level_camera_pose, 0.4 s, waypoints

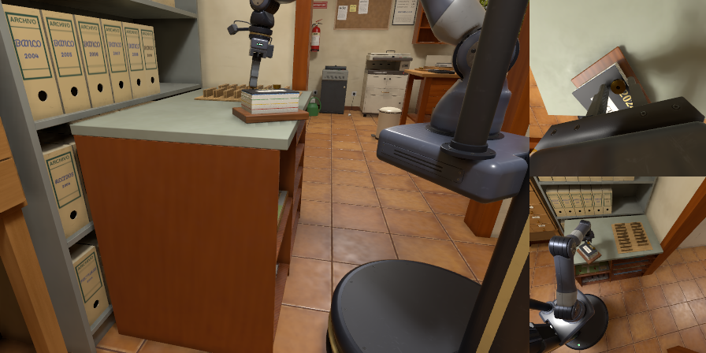R -35 84 977, -15 99 -2, -8 1 100, 37. Base. Camera 968, 1 38 93, 100 -1 0
R491521494485599498492501600037 B500500500

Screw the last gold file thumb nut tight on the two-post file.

R491521494500600500492500600037
